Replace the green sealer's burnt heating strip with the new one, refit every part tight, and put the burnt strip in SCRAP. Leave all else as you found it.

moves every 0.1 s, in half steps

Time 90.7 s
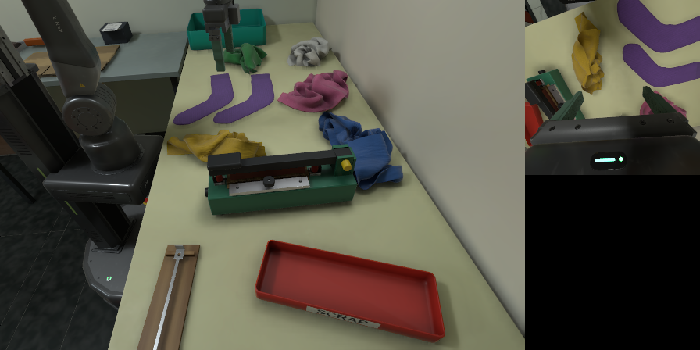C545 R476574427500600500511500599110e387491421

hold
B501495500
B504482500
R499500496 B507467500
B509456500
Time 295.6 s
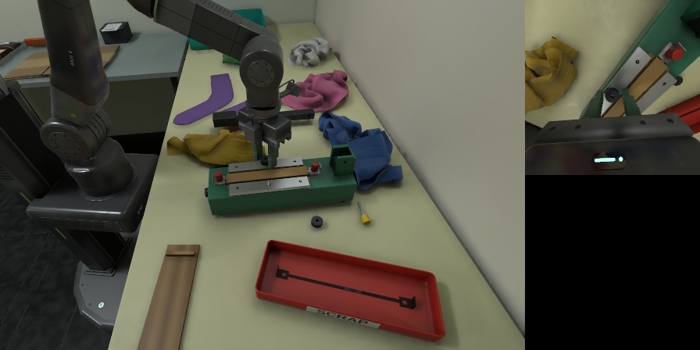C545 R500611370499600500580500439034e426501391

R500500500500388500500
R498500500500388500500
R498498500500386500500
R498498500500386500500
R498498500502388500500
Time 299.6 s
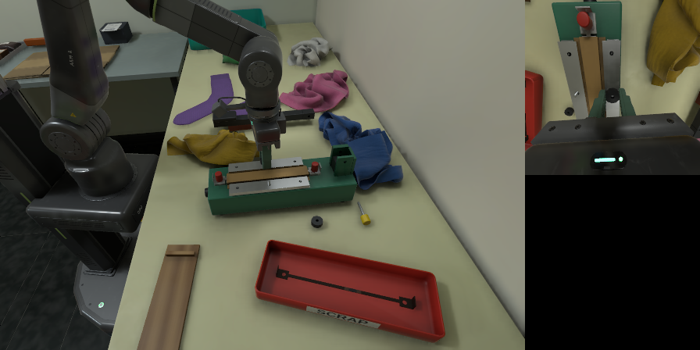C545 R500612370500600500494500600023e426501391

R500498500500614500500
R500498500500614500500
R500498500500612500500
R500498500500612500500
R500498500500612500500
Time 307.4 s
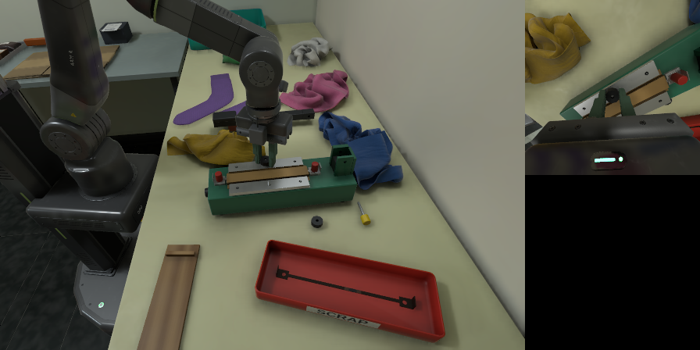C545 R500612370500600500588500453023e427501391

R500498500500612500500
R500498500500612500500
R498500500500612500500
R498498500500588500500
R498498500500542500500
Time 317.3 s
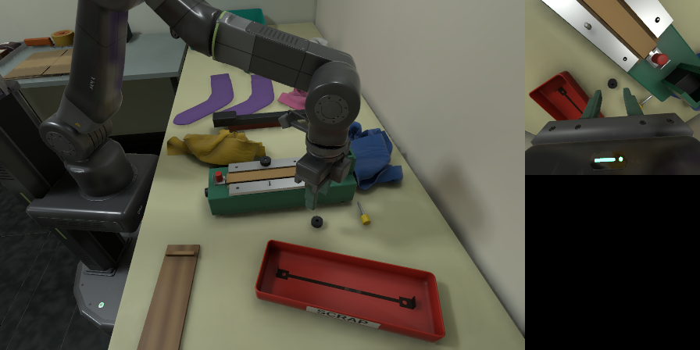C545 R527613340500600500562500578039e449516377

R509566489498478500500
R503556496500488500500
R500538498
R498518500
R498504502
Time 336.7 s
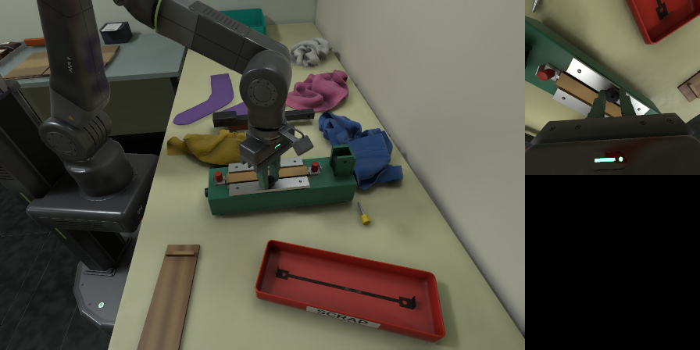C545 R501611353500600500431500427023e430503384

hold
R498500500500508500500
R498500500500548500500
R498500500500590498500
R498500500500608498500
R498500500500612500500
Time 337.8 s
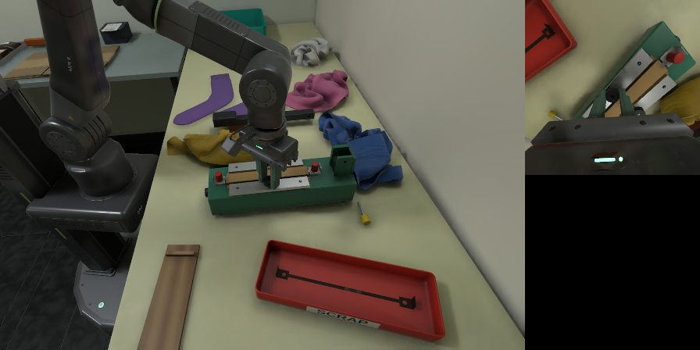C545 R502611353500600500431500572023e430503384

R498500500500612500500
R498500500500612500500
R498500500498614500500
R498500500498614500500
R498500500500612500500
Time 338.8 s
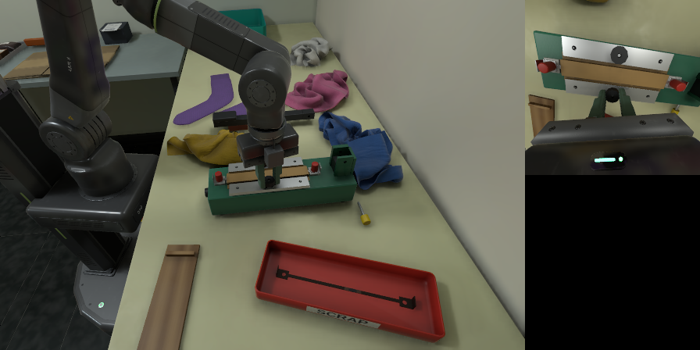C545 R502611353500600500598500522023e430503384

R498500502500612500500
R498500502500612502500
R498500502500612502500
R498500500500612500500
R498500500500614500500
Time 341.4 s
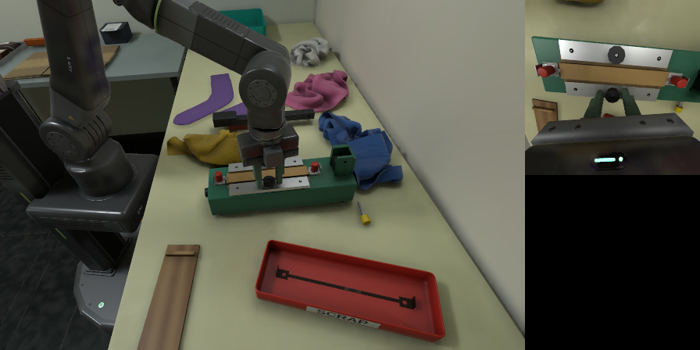C545 R502612353500600500593500536034e430503384

R498500500500388500500
R498500500500388500500
R498498502500388500500
R498498502500388500500
R498498500500388500500
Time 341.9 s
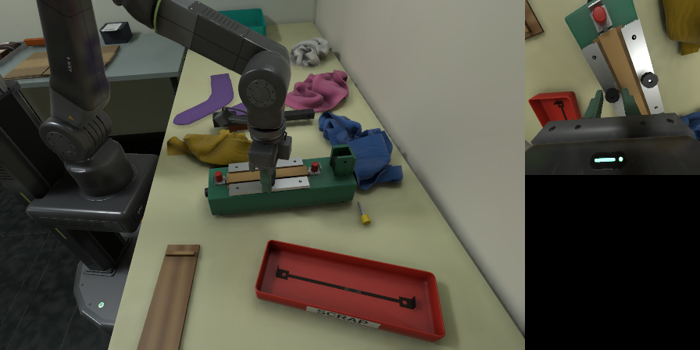C545 R502612353500600500514500599034e430503384

R498498500500388500500
R498498500500386500500
R498498500500386500500
R498500500500388500500
R498500502500388500500
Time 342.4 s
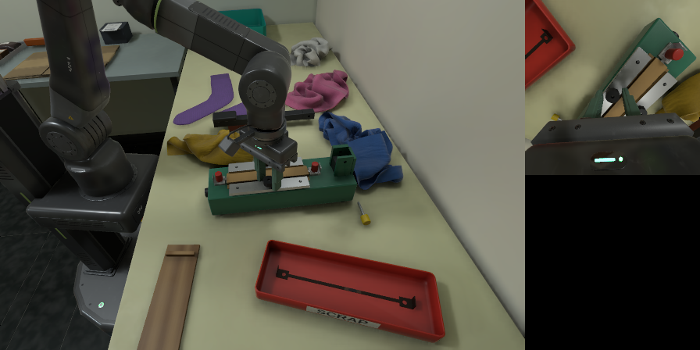C545 R502612353500600500421500561034e430503384

R498498502500388500500
R498498500500388500500
R498498500500388498500
R498498500500388498500
R498498500500388500500
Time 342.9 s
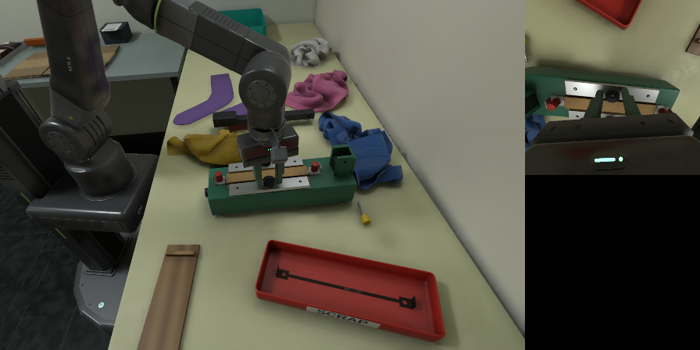C545 R502612353500600500408500461034e430503384

R498498500500412500466
R498498500500458500500
R498498500500490500500
hold
hold
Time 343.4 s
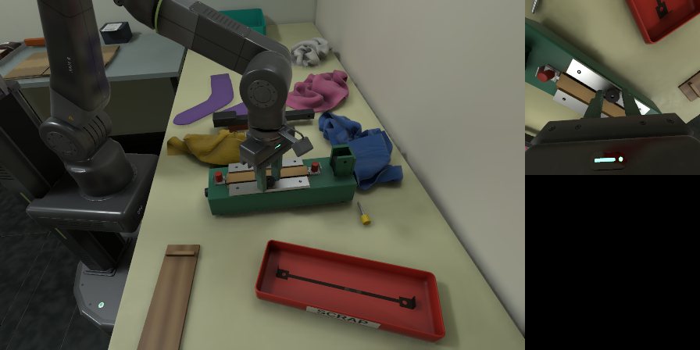C545 R502612353500600500430500428034e430503384

hold
hold
hold
R498500500500524500500
R498500500500570500500
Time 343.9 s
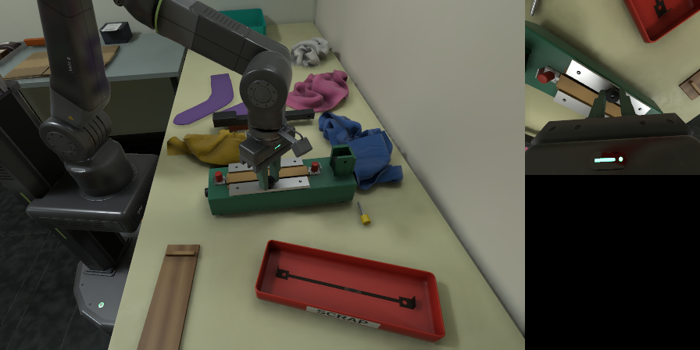C545 R502612353500600500425500433023e430503384

R498500500500602500500
R498500500500610500500
R498500502500612500500
R498500502500614500500
R498500500500612500500
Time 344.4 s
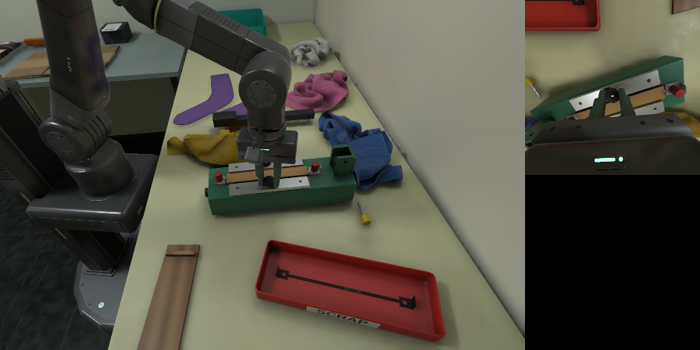C545 R502612353500600501404500528023e430503384

R498500500498612500500
R498500500498612500500
R498500500500612500500
R498500500500612500500
R498500500500614500500
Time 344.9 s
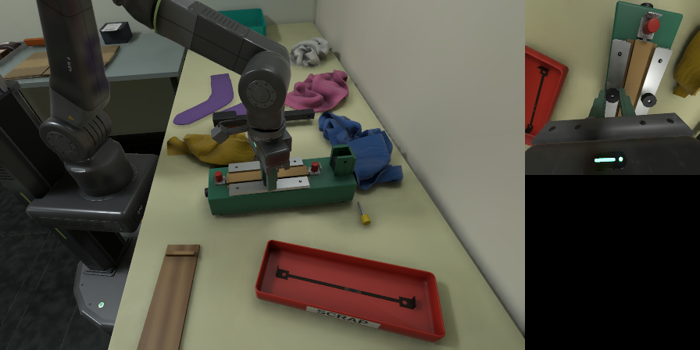C545 R501612353500600500477500597023e430503384

R498500500500614500500
R498500500500612500500
R498500500500612500500
R498500500500612500500
R498500500500612500500
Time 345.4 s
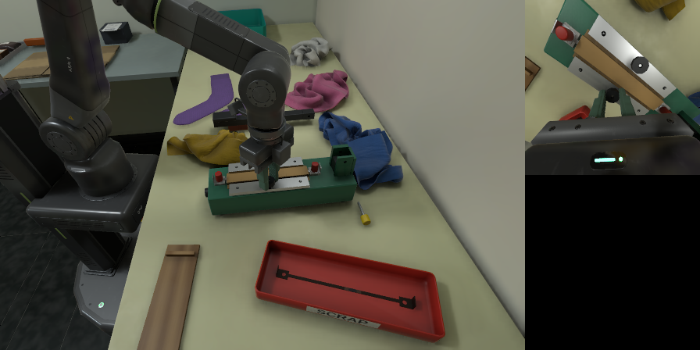C545 R502612353500600500573500568023e430503384

R498500500500612500500
R498500500500612500500
R498500500500614500500
R498500500500614500500
R498500500500612500500
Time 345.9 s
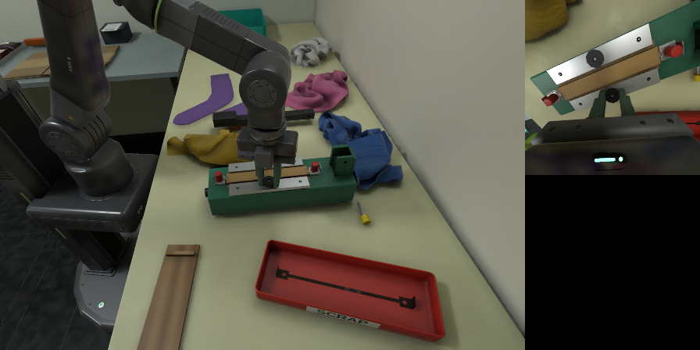C545 R502612353500600500595500469023e430503384

R498500500500612500500
R498500500500612500500
R498500500500612500500
R498500500500612500500
R498500500500588500500
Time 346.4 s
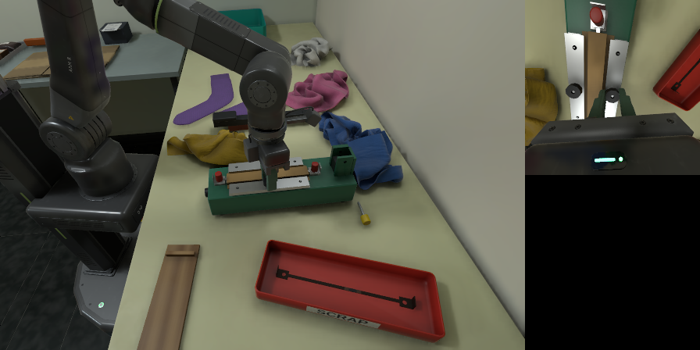C545 R502612353500600500521500402023e430503384

R498500500500544500500
hold
hold
R498500500500500500511
hold
hold
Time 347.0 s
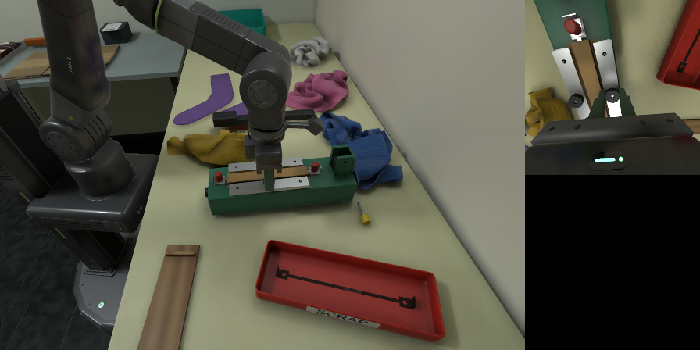C545 R502612353500600500501500400023e430503384

hold
hold
hold
R498498502500492500500
R498498502500452500500
R498498500500410500500
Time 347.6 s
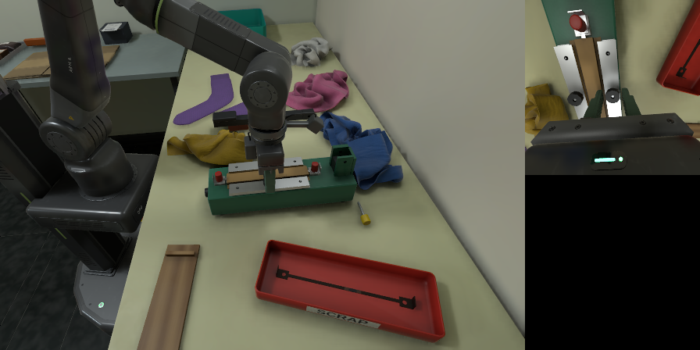C545 R502612353499600500516500401034e430503384

R498498500500392500500
R498498500500388500500
R498498500500388500500
R498498500502388500500
R498498500502388500500
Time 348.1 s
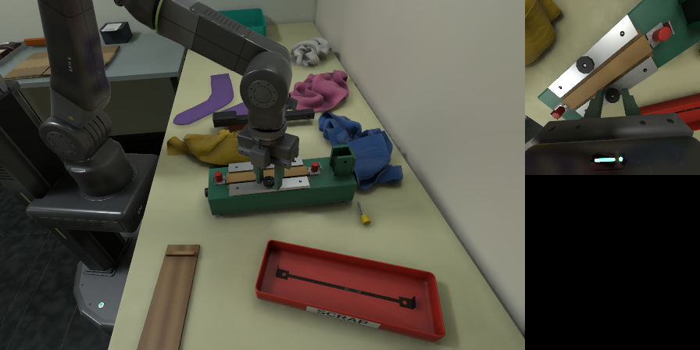C545 R502612353500600500589500454034e430503384

R498498500500388500500
R498498500500388500500
R498498500500386500500
R498500500500386500500
R498500502500388500500
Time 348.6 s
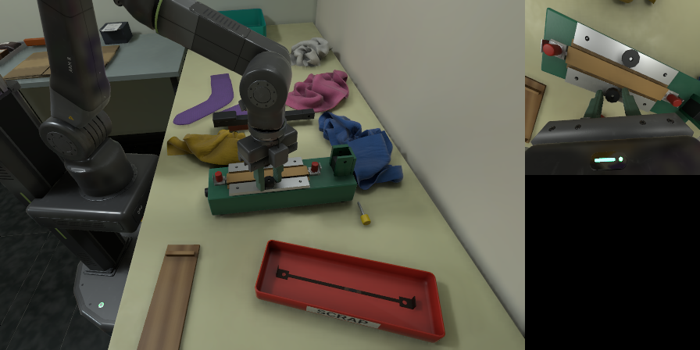C545 R502612353500600500577500564034e430503384

R498498502500388500500
R498498500500388500500
R498498500500388500500
R498498500500388500500
R498498500500388500500
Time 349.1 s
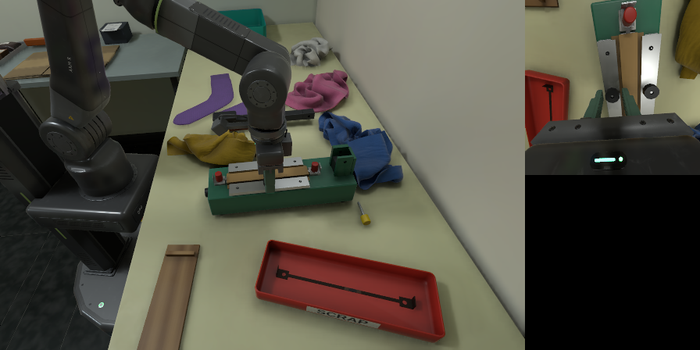C545 R502612353500600500482500598034e430503384

R498498500500388500500
R498500500500388500500
R498500500500388500500
R498498500500388500500
R498498500500386500500
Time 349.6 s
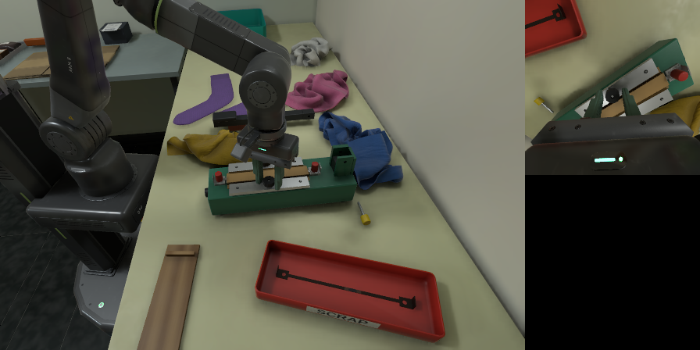C545 R502612353500600500406500533034e430503384

R498498500500386500500
R498498502500388500500
R498498502500388500500
R498498500500396500466
R498498500500434500500
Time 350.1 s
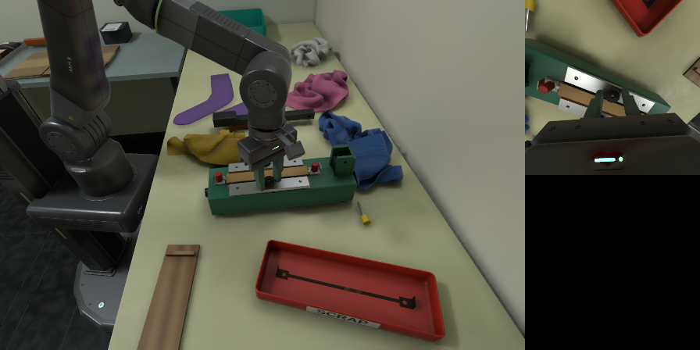C545 R502612353500600500423500436034e430503384

hold
hold
hold
hold
R498500500502508500500
R498500500500548500500
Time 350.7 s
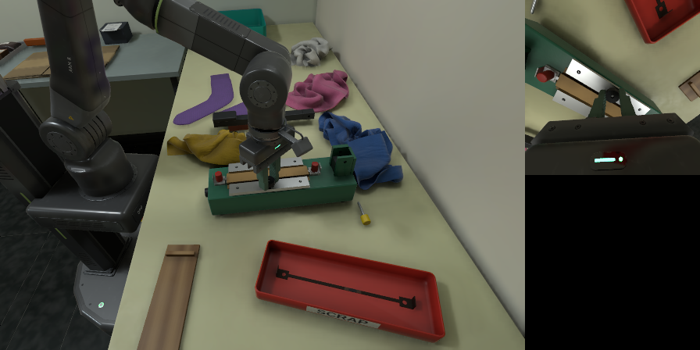C545 R502612353500600500429500430023e430503384

R498500500500590500500
R498500500500610498500
R498500500500614498500
R498500500500616500500
R498500500500616500500
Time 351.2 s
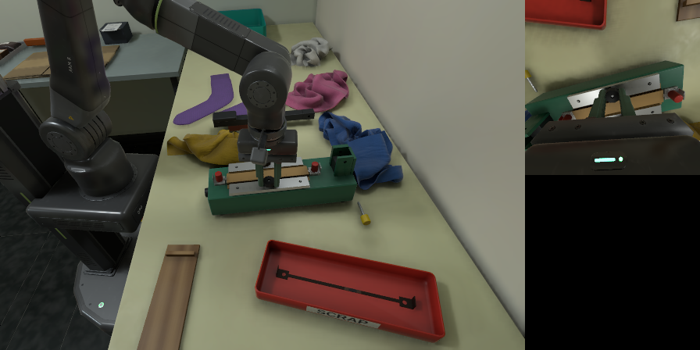C545 R502612353500600500402500519023e430503384

R498500500500616500500
R498500500500616500500
R498500500500614500500
R498500500500614500500
R498500500500616500500
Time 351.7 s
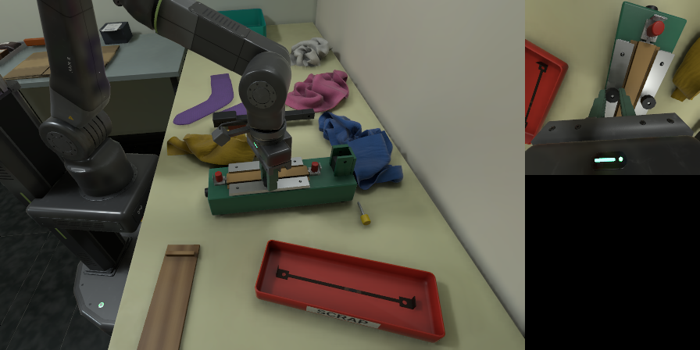C545 R502612353500600500471500596023e430503384

R498500500498616500500
R498500500498614500500
R498500500500614500500
R498500500500616500500
R498500500500616500500
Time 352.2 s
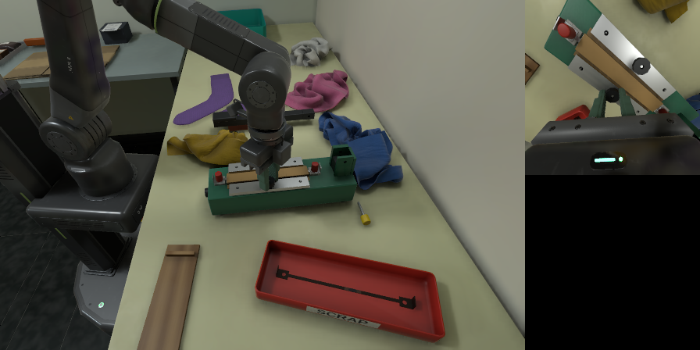C545 R502612353500600500571500570023e430503384

R498500500500616500500
R498500500500614500500
R498500500500614500500
R498500500500614500500
R498500500500604500500
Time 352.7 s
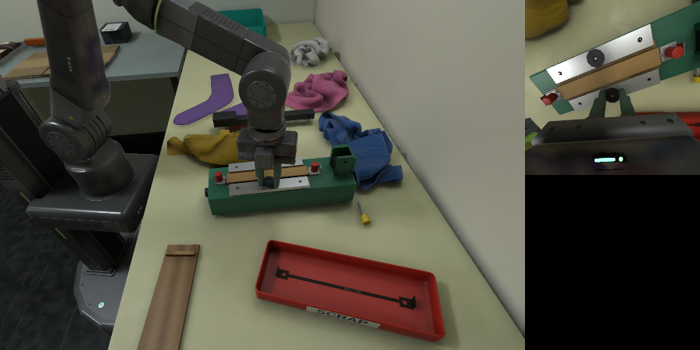C545 R502612353500600500596500471023e430503384

R498500500500592500500
R498500500500580500500
R498500500500570500500
R498500500500558500500
R498500500500544500500
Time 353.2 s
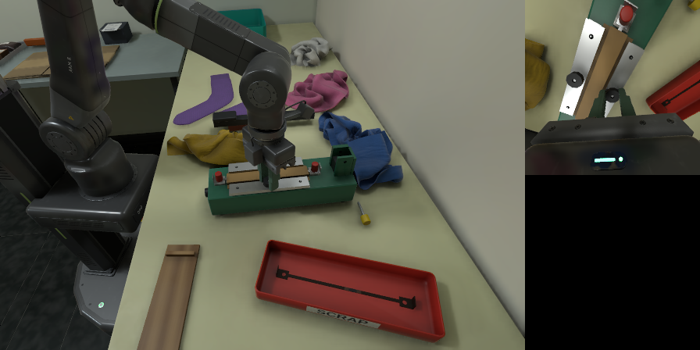C545 R501612353500600500555500417023e430503384

R498500502500526500500
hold
hold
R498500500500504500513
hold
hold
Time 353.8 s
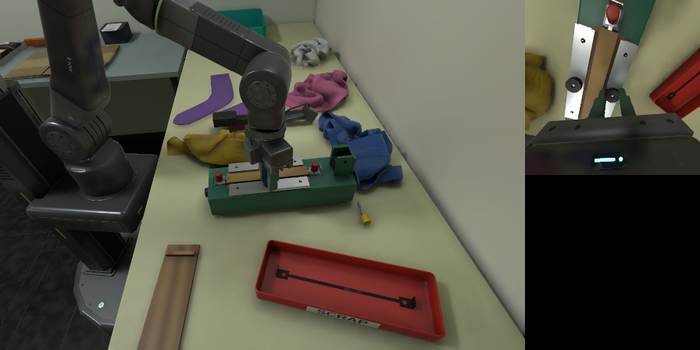C545 R501612353500600500547500412023e430503384

hold
hold
hold
hold
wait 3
R498480502
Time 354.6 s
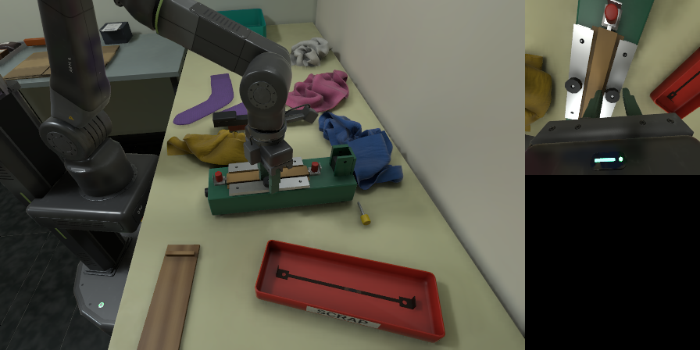C545 R501612353500600500546500411036e430503384

R498462502500498500506
R497446510500490500500
R497444525500478500500
R495464553500450500500
R492490580500424500500
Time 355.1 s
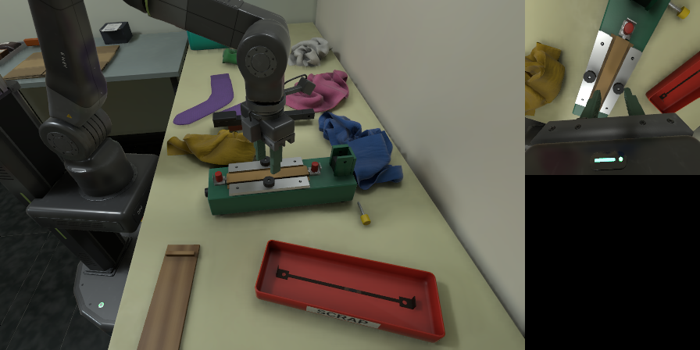C545 R501601359500600500562500422042e424500387

R490504594500408500500
R489504600500404500500
R491504602502402500500
R491506600502400500500
R489506600500402500500
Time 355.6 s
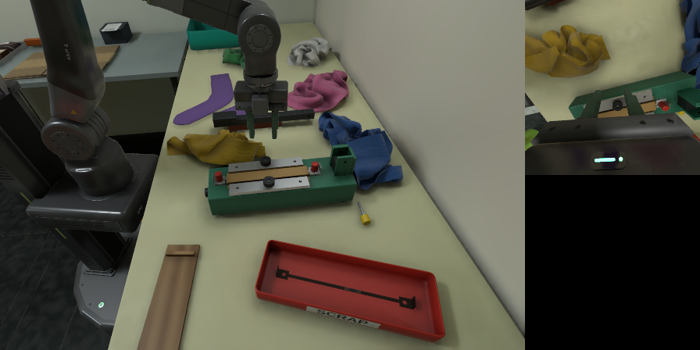C545 R499602386500600500600500501042e419498396

R489504600500402500500
R491504600502402502500
R491506600502402502500
R491506600502400500500
R489506600502402500500
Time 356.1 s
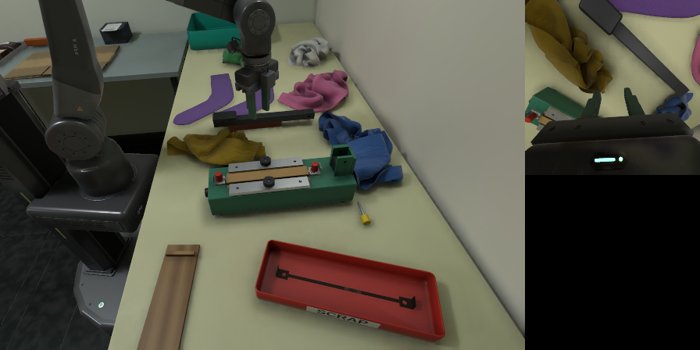C545 R496604414500600499559500581042e417498405

R490508596500406500500
R491516588500412500500
R494536565502434500500
R495554541502460500500
R496552519502480500500
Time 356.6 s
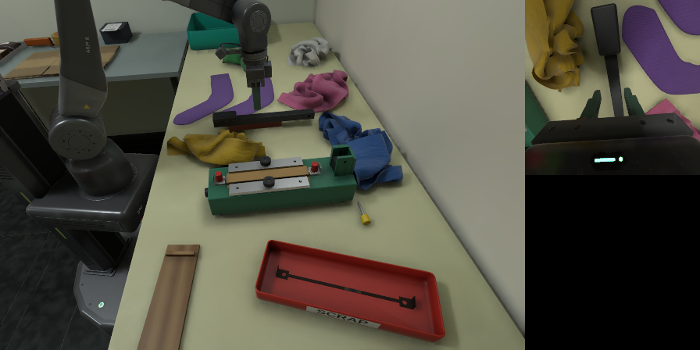C545 R495612434500600500494500600042e421500414

R499540504
R498522498
R498506498500500500500
R498498498
hold
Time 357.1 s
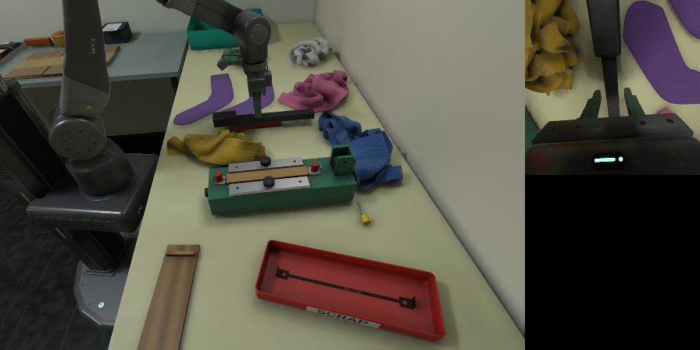C545 R494618435500600500491500600042e424502416

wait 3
R499500496
hold
R498498498
hold
hold
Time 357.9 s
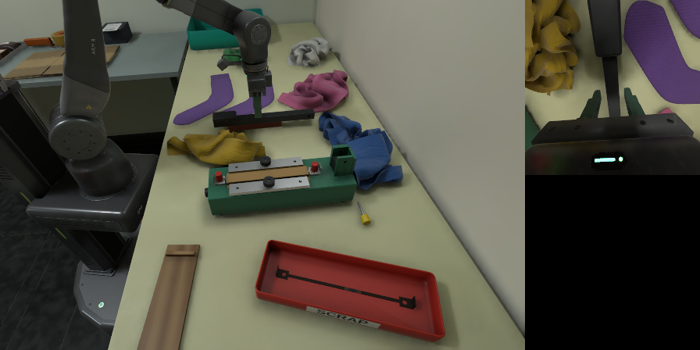C545 R495618434500600500491500600042e424502416

R498508498
R498520498
R500530498
R500536500
R498530500
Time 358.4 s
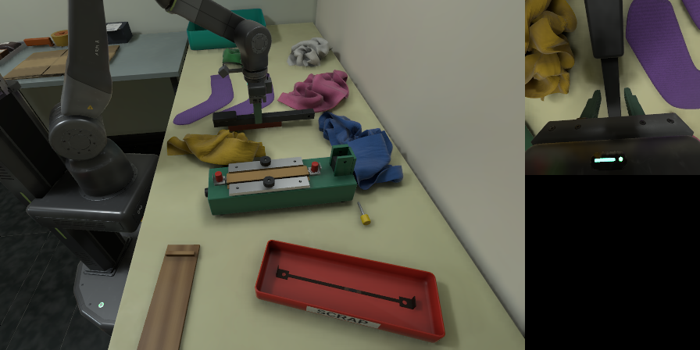C545 R495624434500600500491500600042e427504417

R498520498
hold
R498502498
hold
R498498500500500500460
R498498500500500500460
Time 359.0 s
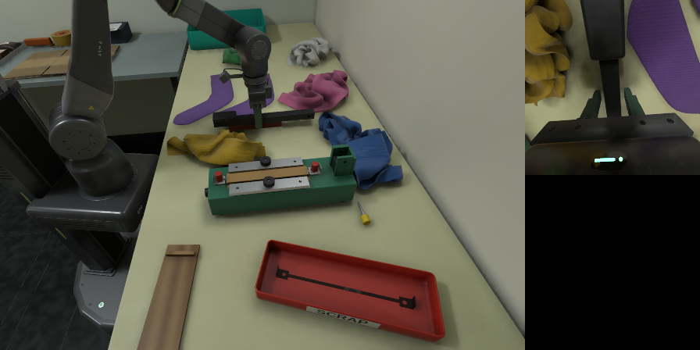C545 R494627434500600500491500600042e429505418

R500498498500500500460
R500498498500500500464
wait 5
R498498498
hold
hold
R498482498
R498462498
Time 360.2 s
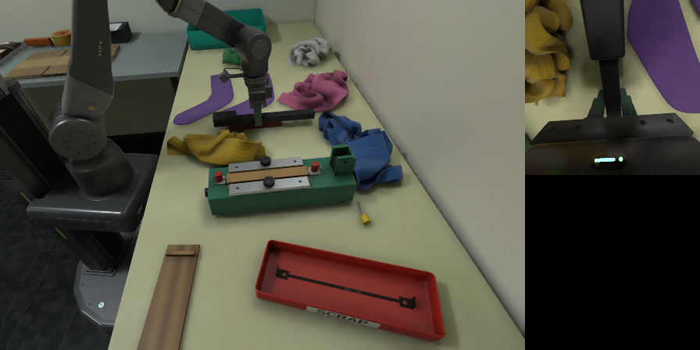C545 R494626434500600500491500600026e428504418

R498432500
R500410498
R500398484
R502402466
R506424437
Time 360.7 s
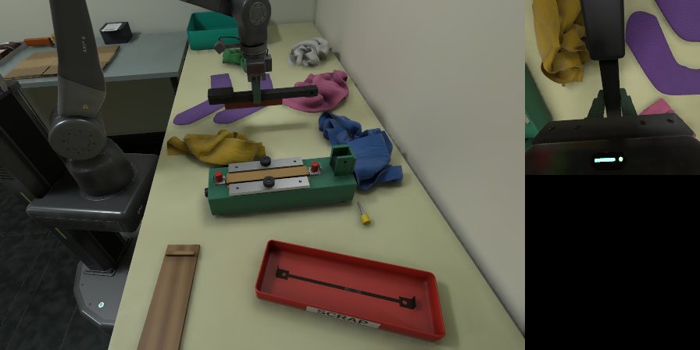C545 R495603431500600500491500600026e417498411

R508450410
R511474396
R510488392
R510492392
R510492392
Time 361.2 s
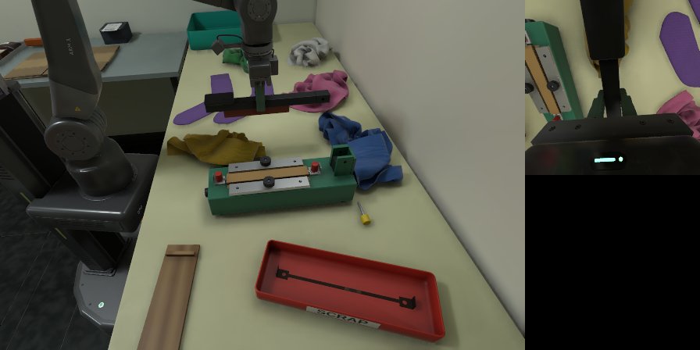C545 R498596404500600500491500600026e415496401

R510492392
R510494390
R510494390
R510494392
R509500400
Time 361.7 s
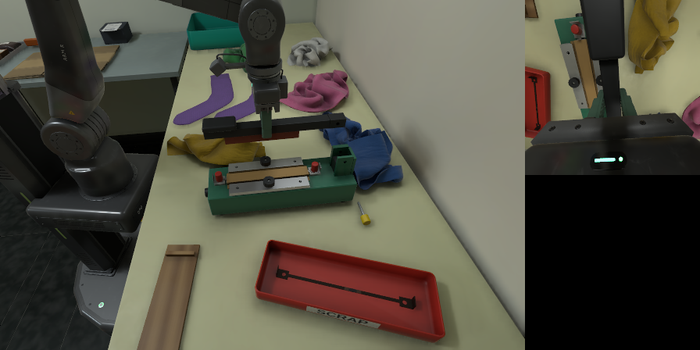C545 R501594374500600500491500600026e419498393

R509508412
R505520445
R501528478
R499520496
hold
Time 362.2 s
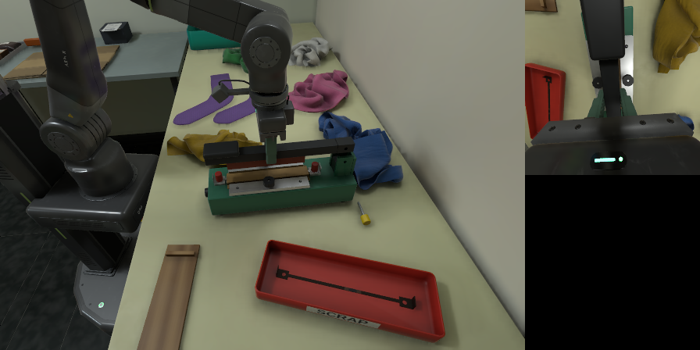C545 R503600361500600500491500600026e424500388

hold
hold
hold
R498498502
R499498504
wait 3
R498500500
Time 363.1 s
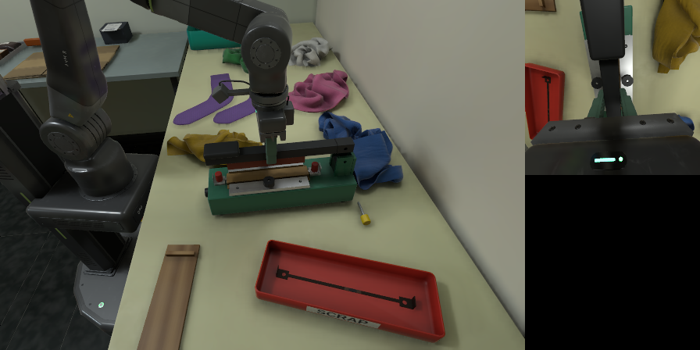C545 R503600362500600500491500600026e424500388

R496504501
R496508501
R498506500
R498506500
R498504500
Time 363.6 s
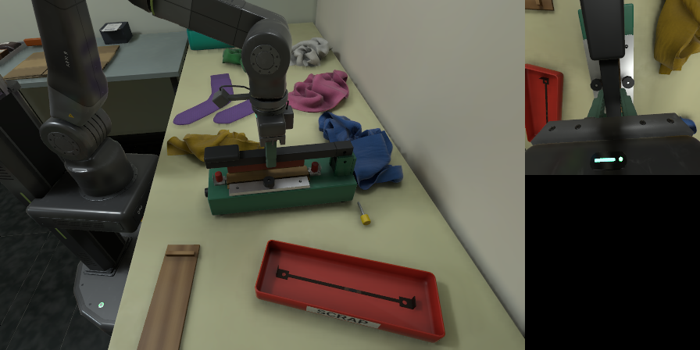C545 R503603362500600500491500600026e425500388

R498502500
hold
hold
hold
R498506500
R498516500
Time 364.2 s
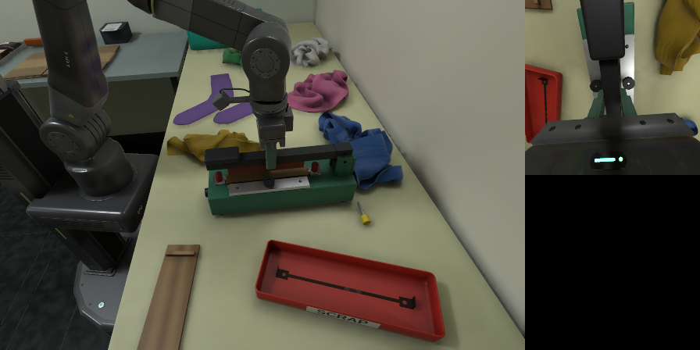C545 R503604362500600500491500600026e426500388

R500518500
R500514502
R500510502
R500506500
R500502500
